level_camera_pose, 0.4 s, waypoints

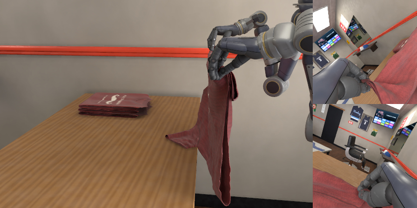R 244 147 1363, -47 85 -25, -88 -46 11, 0, tips 15 41 125, 23 51 126, 2 49 125, -12 47 122, -27 48 109. L 156 146 766, -40 84 36, 62 54 -56, 0, tips 15 -47 124, 23 -57 127, 4 -47 125, -12 -47 122, -27 -49 110. Base. Camera 1309, 0 28 96, 100 0 0
R561537591453585475412454511000t500500500i500500500m500500500r500500500l500500500 L539537441460584536562554444000t500500500i500500500m500500500r500500500l500500500 B500500500

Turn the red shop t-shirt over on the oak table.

R561536591454585475411455511000t505537480i495477488m503489494 Lt506463479i496526488m501509495 B500501500
